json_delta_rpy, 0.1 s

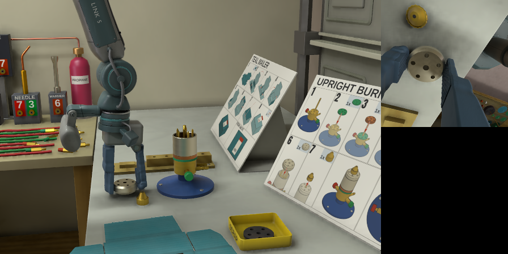R 471 -93 24, -8 2 -100, -97 23 8, 55. Base. Camera 97 -1012 427, 52 82 -26, 84 -54 -1

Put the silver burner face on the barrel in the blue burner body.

{"arm": {"position": {"x": 1.7, "y": -0.4, "z": 20.8}, "grip": 0.50}}
